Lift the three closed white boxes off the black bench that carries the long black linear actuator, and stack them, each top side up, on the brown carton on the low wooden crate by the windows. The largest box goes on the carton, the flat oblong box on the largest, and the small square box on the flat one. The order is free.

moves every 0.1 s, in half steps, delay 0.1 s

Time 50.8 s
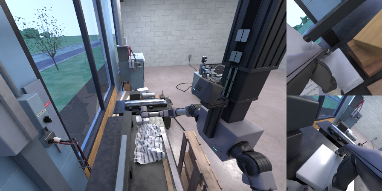C529 R484748544501600493486507599096t515485621i526605624m505604625r484604621l461599605e567697500 L521744231508600501599492508096t515524618i529372608m505373611r482373607l458388596e615704266

Ri499478504l499498501 Lt500462509i499519508m500512504r500505503
Ri499478504l499501499 Lt500469506i500516507r500503502
Ri499478504l498502499 Lt501470506i500516507m500510504r500503502
R503506502503500500500i499478504m500484501l499497501 Li500516507
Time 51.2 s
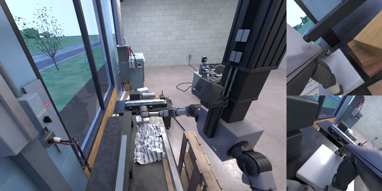C529 R483748544501600492486508599096t515486622i526605624m505604625r484604622l461599605e567697500 L521744231508600501599492509096t514511622i528377611m505377613r482376609l457384593e614704266

Li499517507m500511504r500504502l500501500
R502506501t503543502i499478504l499499501 Lt501471505i499518507r500504502l500501501
Ri499478504r500492502l498504498 Li499518507r500504502
Ri499478504l498503498 Li499518508m500512504
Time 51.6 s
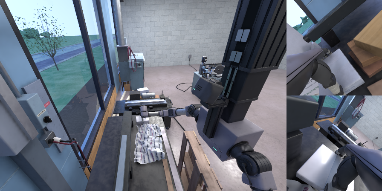C529 R483748544501600491486509599096t515486622i526605624m505604626r484604622l461599605e567697500 L521744231508600501599492509096t515509623i528377611m505376613r482376609l457385593e615704266

Ri499478504r500492502l499497501 Li499518508r500504502
Ri499478504r500492502l499500500 Li499518508r500504502
R502504501i499478504r500492502l499502499 Li499519508r500504502
L503500500i499519508r500504502
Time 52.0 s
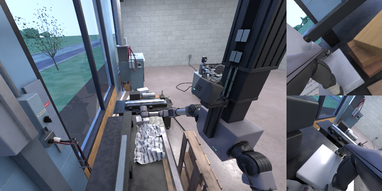C529 R483748544501600491486509599096t515486622i526605624m505604626r484604622l461600604e567697500 L521744231507600501599493509096t515509624i528377611m505377613r482376609l457385594e615704266

R502502501i499478504r500493501l500498501 Li499519507r500504502
Rt503542502i499478504r500493501l500497501 L502498501i499519508r500504502
R502500501 L502496501i499519508r500504502
R502498501i499477504r500492502 Li499519507r500504502
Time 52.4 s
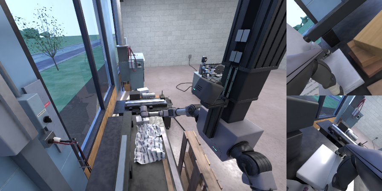C529 R484748544501600492486508599096t515486622i526605624m505605626r484604622l461597606e567697500 L521744231508600501599492509096t515509624i528377612m505377613r482376609l457385594e615704266

R502496501i499477504r500491502l499503499 L501494498i499519507r500504502
L501492498i499518507r500504502
R500494500 L500490500i499518507r500504502
L497490500i499518507r499504502
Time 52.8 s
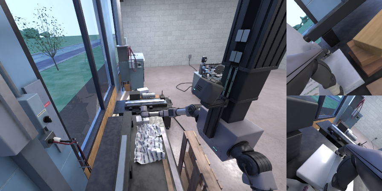C529 R484748544501600492486508599096t517487622i526606624m505605626r484604622l461598605e567697500 L522744231508600501599492509096t515509624i528378612m505377614r482377610l457385594e615703265

R499492502i499476504m500483500r500492502l499501500 L496488499i499518507r499504502
R497490500i499476504r500491502 L496488499i499518507r499503502
R497486500t500540501i499476504r500491502l500498501 L496484499t502472503i500518507m500511503r499503502
R497478498t500539502i499475505r500491502l499502499 L498478499i500517507r499503502l500501501
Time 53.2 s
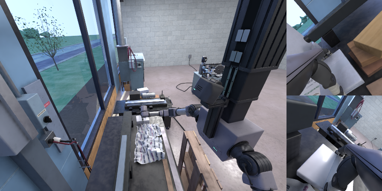C529 R484746544501600493486507599096t517487623i526606623m505605625r484605622l461598605e567696501 L522742231509600501599491509096t515508624i528379613m505379615r482378611l457385594e615703265

R498462499t499539502i499475505m500482501r500491502l499500500 L498466499t502472503i500517506m500511503r499504502
R497438500i499475504r500491502l500498501 L498454499t501471501i499516506m500509503l500502502
R500424503i499475504r500492502l500498501 L502442501t500484497i500512504m500506503r500502501l501505504
R500424500i499476504r500492502l500498501 L500424503t500490497i500507503m500505503r500502501
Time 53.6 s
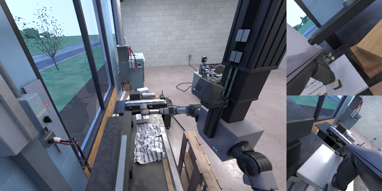C529 R484736544501600493486507599096t516486622i526605624m505604626r484604623l461598605e569690506 L522732231508600501599492509067t516476625i526398620m505390618r483382613l458388596e616699261

R498436499t500540502i499477504l499500500 L500414500t499543494i502482495m500491499r500497500l500501500
R498464499i499477504r500492501 L500442500t499543497i502482496m500492500r500500502l500502501
R500488500t500539502i499477504r500492501 Lt499531497i501490498m500497502r500502503l501505503
Ri499476504r500491502l500499500 Lt500507499i500502502r501505504l501504503
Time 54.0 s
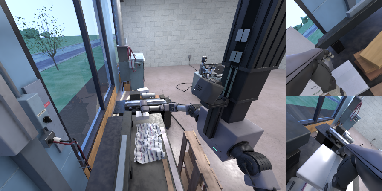C529 R484728543501600493486507599096t515487622i526605624m505605626r484604622l461598605e569685509 L522720231508600501599492509096t515513622i527384618m505385620r483382615l459392599e616693257

Ri499476504r500491502 L499500502t500498501i500504503m500504503r501506504l501504503
Ri499476504r500491502l499500500 Lt500496502i500504503m500505503r501506504l501503503
Ri499476504r500491502l498505497 Li499505503m500505503r501507503l501504503
Rt500538502i499476504r500491502l498504498 Li499506504m500505503r501507503l501504502
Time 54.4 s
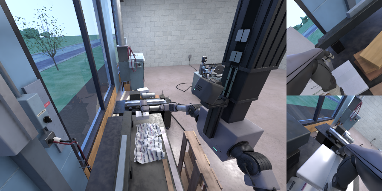C529 R484727543501600493486507599096t515487622i526605624m505605626r484604622l461600605e569684509 L522720231508600501599492509096t515510624i527389622m505391624r483390620l460397602e616693257

Ri499476504r500491502l500497501 Lt500496501i499506503m500505501r501506502l501504502
Ri499476504r500491502 Lt500499500i499505502m500506500r500504501
Ri499476504r500491502l499501500 Li500504502m500505500r500505500l500499500
Ri499476504r500491502l498505498 Li500503501m500506500r500505500l500499500
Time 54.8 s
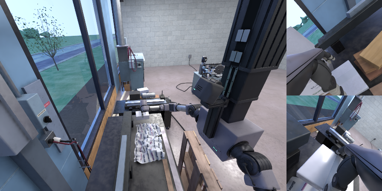C529 R484727543501600493486507599096t515487622i526605624m505605626r484604623l461598605e569684509 L522720231508600501599492509096t515508624i526396625m505398625r484397622l461400604e616693257

Ri499476504r500491502l499504498 Lt500497500i500504500m500506500r500505500
Ri500476504r500491502l499500500 Lt500494500i499506500m500505500r500505500l500502501
Rt500537502i500476504r500491502l500497502 Lt500494500i500505500m500506500r500505500l501503502
Ri500476504r500491502l500497501 Lt500494500i499506500m500505500r500505500
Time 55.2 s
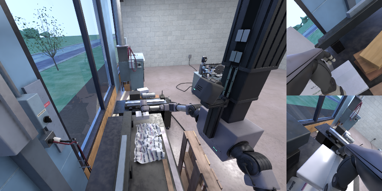C529 R484727543501600493486507599096t515487622i526605624m505605626r484604623l461600604e569684509 L522720231508600501599492509084t515502624i525403625m505405625r485404622l461401605e616693257

Ri500476504r500491502l500498501 Lt500494500i499506500m500505500r500505500l501503502
Ri500476504r500491502l499503499 Lt500493500i499505500m500505500r500505500l501504502
Ri500476504r500491502 Lt500494500i499506500m500505500r500505500l501504502
Rt499537502i500476504r500491502l500498501 Lt500494500i499506500m500505500r500505500
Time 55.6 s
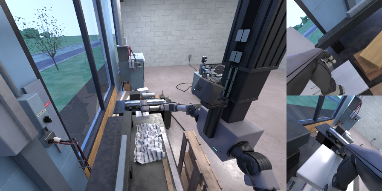C529 R484727543501600493486507599096t515487622i526605624m505605626r484604623l461600604e569684509 L522720231508600501599492509069t515495624i524410625m505411625r485410622l462406607e616693257

Ri500476504r500491502 Lt500495500i499505500m500505500r500505500l501504501
Rt499536502i500476504r500491502l500497501 Lt500495500i499505500m500505500r500505500l501504501
Ri500476504r500490502 Lt500495500i499505500m500505500r500505500
Ri500476504r500491502l500502499 Lt500495500i500505500m500505500r500505500l501504501
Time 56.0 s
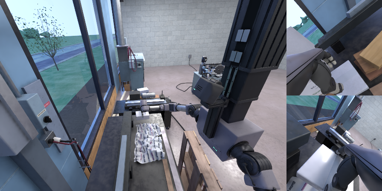C529 R484727543501600493486507599096t515487622i526605624m505605626r484604623l462595607e569684509 L522720231508600501599492509056t515489624i524417625m505418625r486416622l463411609e616693257

Ri500475504r500490502l499505498 Lt500496500i500505500m500505500r500505500l501507501
Rt500537502i500475504r500490502 Lt500496500i500505500m500505500r500505500
Ri500476504r500490502l499502499 Lt499496500i500505500m500505500r500505500l501505500
Rt501536502i500476504r500491502l500499501 Li500505500m500505500r500505500l501504500
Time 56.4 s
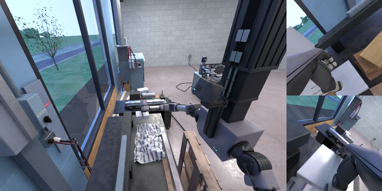C529 R484727543501600493486507599096t515487622i526605624m505605626r484605623l461599605e569684509 L522720231508600501599492509045t515484624i523423625m505424625r487423622l465418610e616693257

Ri500476504r500491502 Lt500497500i500505500m500505500r500505500l501504500
Ri500476504r500490502 Lt500497500i500505500m500505500r500505500l501504500
Ri500475504r500490502l499502499 Lt500496500i500505500m500505500r500505500l501504500
Ri500475504r500490502 Lt500496500i500505500m500505500r500505500l501504500
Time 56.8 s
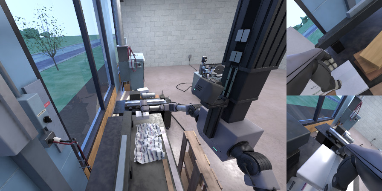C529 R484727543501600493486507599096t515487622i526605624m505605626r484604623l461599605e569684509 L522720231508600501599492509035t515480624i523430625m505430625r487429622l466424610e616693257

Ri500475504r500490502l499502499 Lt500496500i500505500m500505500r500505500l501504500
Ri500475504r500490502l500498501 Lt500496500i500505500m500505500r500505500l501504500
Ri500476504r500491502l500498501 Lt500496500i500505500m500505500r500505500l501504500
Ri500475504r500490502l500498501 Lt500496500i500505500m500505500r500505500l501504500
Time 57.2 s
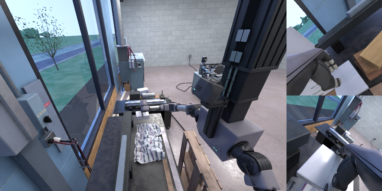C529 R484727543501600493486507599096t515487622i526605624m505605626r484604623l461599605e569684509 L522720231508600501599492509024t515475624i522436625m505437625r488435622l467429610e616693257

Ri500475504r500490502l500498501 Lt500496500i500505500m500505500r500505500l501505500
Ri500475504r500490502 Lt500496500i500505500m500505500r500505500l501505500
Ri500475504r500490502l500498501 Lt500496500i500505500m500505500r500505500l501505500
Ri500475504r500490502l500499500 Lt500495500i499505500m500505500r500505500l501506500
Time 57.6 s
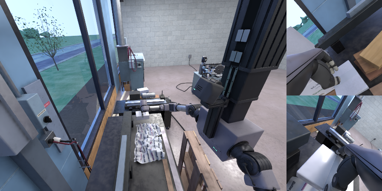C529 R484727543501600493486507599096t515486622i526605624m505605626r484604623l461597606e569684509 L522720231508600501599492509013t515471624i521442626m505443625r488442622l468435610e616693257

Ri500475504r500490502l500501500 Lt500495500i499505500m500505500r500505500l501506500
Ri500475504r500490502l499502499 Lt500495500i499506500m500505500r500505500l501506500
Ri500475504r500490502 Lt500495500r500504500l501506500
Ri500475504r500490502l500499501 Lt500499500i500495499m500494500r500495500l500500499
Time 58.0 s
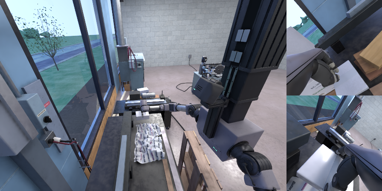C529 R484727543501600493486507599096t515487622i526605624m505605626r484604623l461598605e569684509 L522720231508600501599492509001t515464624i521448626m505449625r489448622l470443610e616693257

Ri500475504r500490502 Lt500504500i501495499m500489501l499496499
Ri500475504r500490502 Lt500508500i501487501m500492500r499489500l499493500
Ri500475504r500490502l499503499 Lt500510500i501490500m500489500r499489500l498490501
Ri500475504r500490502 Lt500511500i501488500m500489499l498489500
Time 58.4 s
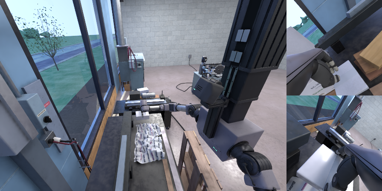C529 R484727543501600493486507599096t515487622i526605624m505605626r484604623l462596606e569684509 L522720231508600501599492509018t515471624i522437626m505438625r488437622l468436609e616693257

Ri500475504r500490502 Lt500511500i501487500r499491500l498489500
Ri500475504r499490502l499500500 Lt500511500i501487500m500490500r499491500l498489500
Ri500475504r499490502l499502499 Lt500511500i501488500m500489500r499491500l498489500
Ri500475504r499490502 Lt500511500i501489500m500488501r499489500l498489500
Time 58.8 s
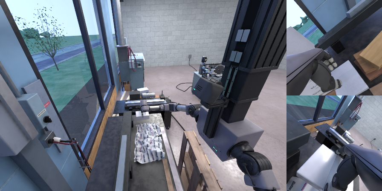C529 R484727543501600493486507599096t515487622i526605624m505605626r484604623l461599605e569684509 L522720231508600501599492509047t515485624i523422625m505424625r487425622l465421610e616693257

Ri500475504r499490502l500498501 Lt500511500i501489500m500487500r499488500l498490499
Ri500475504r499490502l500498501 Lt500511500i501489500m500487500r499487500l498491499
Ri500475504r499490502l500498501 Lt500511500i501489500m500487500r499486500l498492498
Ri500475504r499490502l500498501 Lt500509500i501489500m500488500r499487500l498492497
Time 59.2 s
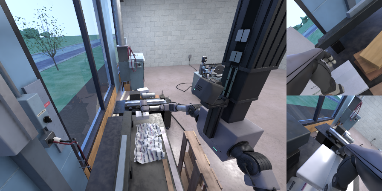C529 R484727543501600493486507599096t515487622i526605624m505605626r484604623l461598605e569684509 L522720231508600501599492509077t515499625i525407626m505407626r485409622l462408608e616693257

Ri500475504r499490502 Lt500508500i501490500m500489500r499488500l498492496
Ri500474504m500482501r499490502 Lt500511498i501493499m500490499r499492499
Ri500474504r499490502l500501500 Lt500512496i501491496m500490497r499489497l497487493
Ri500474504r499490502 Lt500512495i501494497m500490496r499490496l498490494
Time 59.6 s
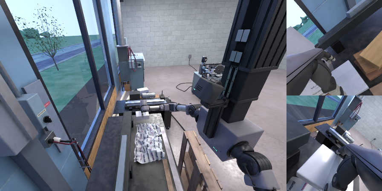C529 R484727543501600493486507599096t515487622i526605624m505605626r484604623l461597606e569684509 L522720231508600501599492509096t515512623i526395624m505393624r484395621l461401605e616693257

Ri500474504r499490502 Lt500513494i501491495m500489494r499491496l497487491
Ri500474504r499490502 Lt500513495i501492495m500490494r499488493l497488491
Ri500474504r499490502 Lt500511493i501490493m500492494r499488491
Ri500474504r499490502 Lt500511492i501490493m500492494r499487490l498490491
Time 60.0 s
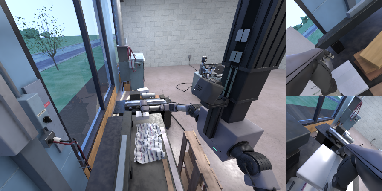C529 R484727543501600493486507599096t515487622i526605624m505605626r484604623l461597606e569684509 L522720231508600501599492509096t515526617i527385618m505380617r482380613l458387595e616693257

Ri500474504r499490502 Lt500510491i501489491m500491492r499489490l498490490
Ri500474504r499490502 Lt501507494i501488490m500489490r499491492
Ri500474504r499490502 Lt501504496i501491492m500493494
Ri500474504r499490502 Li501494495m500495496l499497496
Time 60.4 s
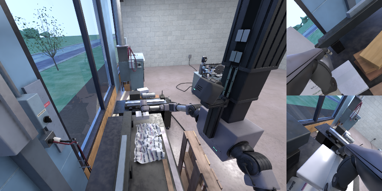C529 R484727543501600493486507599096t515487622i526605624m505605626r484604623l461597606e569684509 L522720231508600501599492509096t515537608i529370606m505369607r481368602l456379586e616693257

Rt499536502i500474504r499490502 Lt500501499l499497496
Ri500474504r499490502l499501499 L502508501l499497496
Ri500474504r499490502l499501499 L502518501i500501501m500500501r500501501
Ri500474504r499490502l499502499 L504536501i500500501m500500501
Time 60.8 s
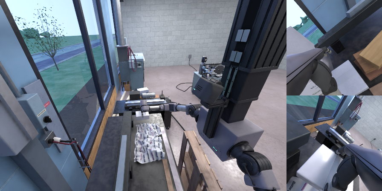C529 R484727543501600493486507599096t515487622i526605624m505605626r484604623l462596606e569684509 L522722231508600501599492509096t515538607i529368604m505367606r481367602l455375582e616694258

Ri500474504r499490502l499503499 L507552500500502500500m500501500r500500501
Ri500474504r499490502l499503499 L509568502i500501500m500501500
Ri501474504r499490502l499499500 L509574502i500501500
Ri501474504r499490502 L507566500
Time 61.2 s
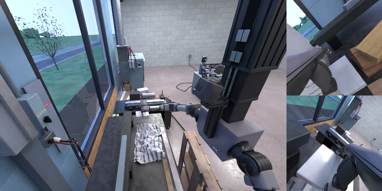C529 R484727543501600493486507599096t515487622i526605624m505605626r484604623l461597606e569684509 L524735231508600501599492508096t515538607i529369605m505368606r481367603l455375582e618698261

Ri501474504r499490502l500501499 L504552501
Rt500536502i501474504r499489502l499504498 L504538501
Ri501474504r499489502 L506526502
Ri501474504r499489502 L507514500
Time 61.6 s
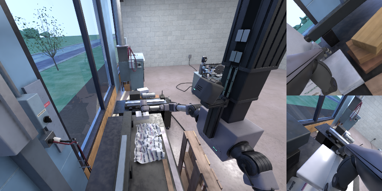C529 R484727543501600493486507599096t515487622i526605624m505605626r484604623l462596606e569684509 L525744231508600501599492508096t515538607i529369605m505368606r481367603l455375582e619702264

Ri501474504r499489502
Ri501474504r499490502l499502499
Ri501474504r499490502l499502499
Ri501474504r499490502l499502499 Li500499500r500502501l500501501
Ri501474504r499490502l500499500 Lt500498501i500503503m500504503r501505504l501504505
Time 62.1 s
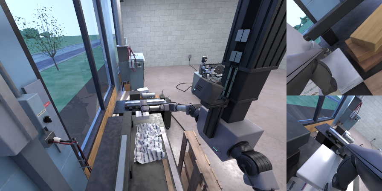C529 R484727543501600493486507599096t515487622i526605624m505605626r484604623l461598605e569684509 L525744231508600501599492508096t515538607i529369605m505368606r481367603l455375582e620702263

Ri501474504r499490502l500498501 Lt500497502i499505505m500505505r501506505l501504505
Ri501474504r499490502l500499500 Lt500496503i499506505r501505505
Ri501474504r499490502l498504498 L499502502t500494504i500500499m500505505r500500499l501503503
Ri501474504r499490502l499501500 Lt500495504i500499498m500500499r500499498l501503503
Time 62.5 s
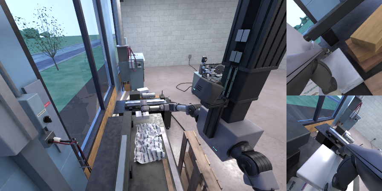C529 R484727543501600493486507599096t515487622i526605624m505605626r484604623l461597606e569684509 L525744231508600500599492508096t515534609i528372609m505372611r482372608l456379587e620702264

Ri501474504r499490502 Lt499496505l501503503
Ri501474504r499490502l500498501 Lt499496505i500499500r500499500
Ri501474504r499490502l499502499 Lt500495504i500499500r500499500l500502503
Ri501474504r499490502 Lt500496502i500499499
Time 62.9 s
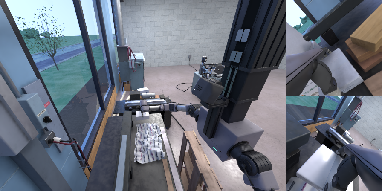C529 R484727543501600493486507599096t515487622i526605624m505605626r484604623l461598605e569685509 L525744231508600501599492508096t515528616i529370607m505371609r481371605l457383591e620702264

Ri501474504r499490502l500498501 L500500500t500497501m500499500l501503503
Ri501474504r499490502l500498501 Lm500499500l501505504
Ri501474504r499490502l500498501 Lm500500501l501504504
Ri501474504r499490502l500498501 Lm500501500l501504504
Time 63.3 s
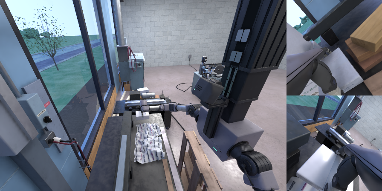C529 R484727543501600493486507599096t515486622i526605624m505605626r484604623l461598605e569684509 L525744231508600501599492508096t515525617i529369606m505370609r481370605l458387595e620702264

Rt500537502i501474504r499490502 Ll501504504
Ri501474504r499490502l499500500 Lt500501500l501505503
Ri501474504r499490502l499502499 Lt500496502i500503502m500503502r500502501l498491492
Ri501474504r499490502l499502499 Lt500482507i500509505m500507503r500503502
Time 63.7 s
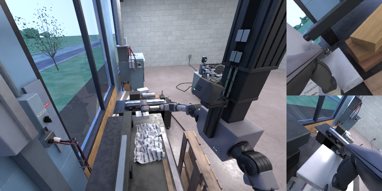C529 R484727543501600493486507599096t515486622i526605624m505604626r484604623l461597606e569684509 L525744231508600501599492508096t515525617i529369606m505371609r481370605l459392599e620702264

Ri501475504m500483500r498490502l500499500 Lt500465510i500515508m500511504r500505503
Ri501475504r498490502l500498501 Lt500465509i500515508m500511504r500505503
Ri501474504r498490502l499500500 Lt500471506i500513507r500504502
Ri501474504r498490502l498504498 Li500514507m500510504r500504502
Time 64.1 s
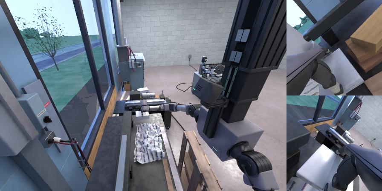C529 R484727543501600493486507599096t515487622i526605624m505605626r484604623l461598606e569684509 L525744231508600501599492508096t515509623i528375609m505374611r482374607l457382590e620702264

Ri501474504r498490502l499499500 Li500515507m500511504l500501501
Ri501474504r498490502l500498501 Lt501466502i498527513m500522511l501503503
Ri501474504r498490502l499501499 Lt501462499i498527513l501506505
Ri501474504r498490502 Lt501462499i498527512m500522509r500504502l502508507
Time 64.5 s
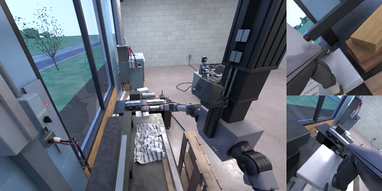C529 R484727543501600493486507599096t515487622i526605624m505605626r484604623l461598605e569684509 L525744231507600501599493508096t515507624i528376611m505376614r482375608l457384592e620701263

Ri501474504r498490502l500498501 Li499526510r500503502l502507506
Ri501474504r498490502l500501500 Lt502463500i499525510m500520506r500503502
Ri501474504r498490502l499502499 Li499525510m500519506r500503502
Ri501474504r498490502 L506502502i499525510r500504502
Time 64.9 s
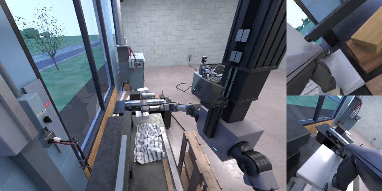C529 R484727543501600493486507599096t515487622i526605624m505605626r484604623l461597606e569685509 L524744231505600500600495508096t515506624i528377613m505377616r482376609l459392599e621701263

Ri501474504r498490502l499501499 L506500502i499524510r500504502
Ri501474504r498490502l500498501 L504500501i499525510r500505503
Ri501474504m499483501r498490502 L504498501i499524509r499505503
Ri501474504r498489502l499503499 L504498501t502462499i499524509m500518505r499505503
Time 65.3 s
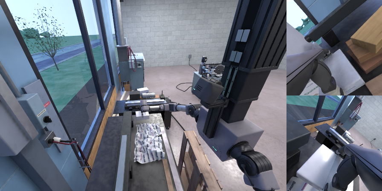C529 R484727543501600493486507599096t515486622i526605624m505605626r484604623l461597606e569685509 L525744231505600501600495508096t515506624i528377613m505377616r482376610l459392599e621701263

Ri501474504r498489502 L504496501i499524509r499505503
Ri501474504r498490502 Li499523509r499505503
Ri501474504r498490502l500501500 L502494501t503461500i499523509m500517505r499506503
Ri501474504r498490502 L500492500i499523509r499506503
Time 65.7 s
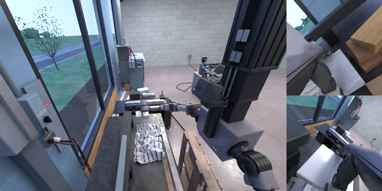C529 R484727543501600493486507599096t515487622i526605624m505605626r484604623l461598605e569684509 L525743231506600501599494508096t515506623i528377613m505377616r482377610l459392599e621701263

Ri501474504r498490502l500498501 L500492500i499523509r499506503
Ri501474504r498490502l500499500 L498490499t502460499i499522508m500516504r499506503
Ri501474504r498490502 L498484499t502459499i500522508m500515504r499506503
Ri501474504r498489502l499502499 L497476500i500521508r499506503
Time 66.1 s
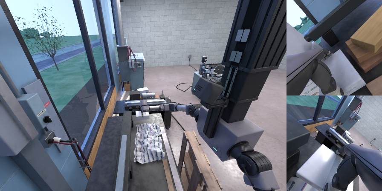C529 R484727543501600493486507599096t515487622i526605624m505605626r484604623l462596606e569684509 L526743231508600501599492508096t515507623i528378614m505378617r482378611l459392599e620700262

Ri501474504m499482500r498489502l498505498 L497460500i500521508r499506503
Ri501474504r498489502 L497446498i500521508r499506503
Ri501474504m499483500r498490502l500499500 L497422498t502458499i500521508r499506503
Ri501474504m499483501r498490502l500498501 L497406498i500521508m500514503r499506503
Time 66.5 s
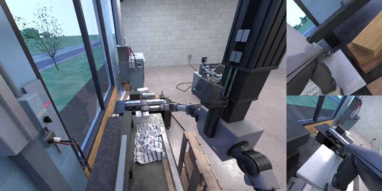C529 R484727544501600493486507599096t515487622i526605624m505604626r484604623l461599605e569684509 L526735231508600501599492508096t515507623i528378614m505378617r482378611l459392599e621695259

Ri501474504m499483501r498490502l499502499 L496398499i500520508r499506503
R498498499i501473504m499482501r498489502 L498400499i500520508r499507503
Ri501474504r498489502 L497408500i500520508r499507503
Ri501474504m499483500r498490502l500498501 L498424499t502457499i500520508r499507503
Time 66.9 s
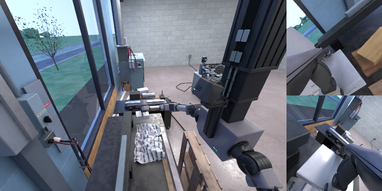C529 R484727543501600493486507599096t515487622i526605624m505605626r484604623l461599605e569684509 L526715231508600500599492508096t515507623i528378614m505378617r482378612l459392599e622685252

Ri501474504m499483500r498490502l500498501 L497442500i500520508m500513503r499507503
Ri501474504m499483500r498490502l500498501 L498462499i500520508r498507503
Ri501474504m499483500r498490502l500498501 L498476499i501520508r498507503
Ri501474504m499483501r498490502l499500500 L498486499i501520508r498507503
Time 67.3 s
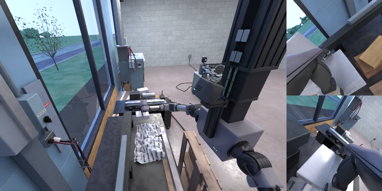C529 R484727543501600493486507599096t515487622i526605624m505604626r484604623l461598605e569685509 L525705231508600501599492508096t515507623i528378614m505378617r482378612l459392599e621681250

Ri501474504m499483501r498490502l499502499 Li501520508r498507503
Ri501474504m499483501r498489502l499502499 Lt502456499i501520508r498506503
Ri501474504m499483500r498490502l500498501 Li501519508m500512503r498506503
Ri501474504m499483500r497490502l500498501 Li501519508r498507503
Ri501474504m499483500r497490502l500498501 Li501519508r498507503
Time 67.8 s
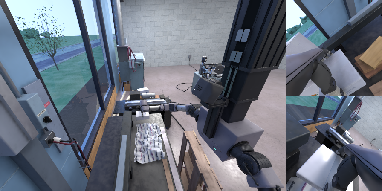C529 R484727543501600493486507599096t515487622i526605624m505605626r484604623l461597606e569685509 L526704231508600501599492508096t515507623i528377614m505378616r482377611l459392599e621680250

Ri501473504m499483501r498490502l499502499 L496494499i501520508r498507503
Ri501473504m499483501r498490502l499502499 Li501519508r498507503
Ri501474504m499483501r498490502l499501499 Li501519508r498507503
Ri501474504m499483500r497490502l500498501 Li501519508m500512503r498507503
